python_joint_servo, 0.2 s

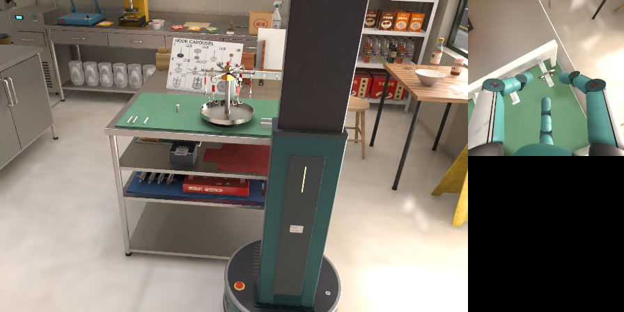R joints 8 23 87 28 -52 125, 663 -55 959, 49 -14 -86, -76 -56 -33, 51, tips 0 -34 152, 29 17 152, -30 17 152. Torso joints 745. Base. Camera -1245 185 1558, 87 4 -49, 7 -100 4
arm.servo_j([0.148, 0.395, 1.525, 0.492, -0.912, 2.185])
arm.gripper.move(0.051)
arm.move_thumb(0.000, -0.034, 0.152)
arm.move_index(0.029, 0.017, 0.152)
arm.move_middle(-0.030, 0.017, 0.152)
torso.move(0.745)
base.move(0.000, 0.000, 0.000)

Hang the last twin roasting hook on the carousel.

arm.servo_j([0.150, 0.394, 1.460, 0.527, -0.859, 2.135])
arm.gripper.move(0.044)
arm.move_thumb(0.000, -0.031, 0.152)
arm.move_index(0.026, 0.015, 0.152)
arm.move_middle(-0.027, 0.016, 0.152)
